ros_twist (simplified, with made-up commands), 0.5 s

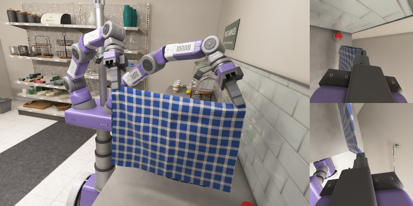R 428 314 421, 46 23 -86, 89 -6 46, 3. L 443 736 420, 58 41 -70, 80 -14 58, 2. Camera 990 581 584, -92 -19 -34, -22 97 5

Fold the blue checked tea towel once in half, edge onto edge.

right_twist: {linear: {x: -0.061, y: 0.001, z: 0.021}, angular: {x: 0.00, y: 0.00, z: 0.00}}
right_gripper: {position: 0.001}
left_twist: {linear: {x: -0.104, y: -0.001, z: 0.021}, angular: {x: 0.00, y: 0.00, z: 0.00}}
left_gripper: {position: 0.001}
